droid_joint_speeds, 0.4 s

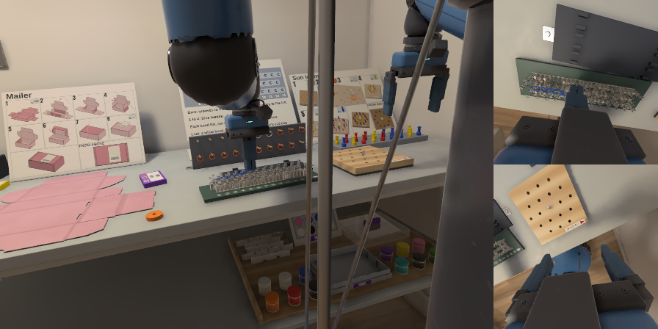R joints -5 -2 119 -1 -109 5, 435 -187 163, 14 0 -99, 0 -100 0, 94. L joints -3 -1 99 0 -97 21, 428 195 57, 1 0 -100, 31 -95 0, 1. Torso joints 755. Base. Camera -223 172 250, 96 4 -28, 2 -100 -8

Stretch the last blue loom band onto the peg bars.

[0.00, 0.00, 0.00, 0.00, 0.00, 0.00, 0.00, -0.04, -0.02, 0.02, 0.00, 0.00, -0.59, 0.95, 0.000, 0.000, 0.000, 0.000]
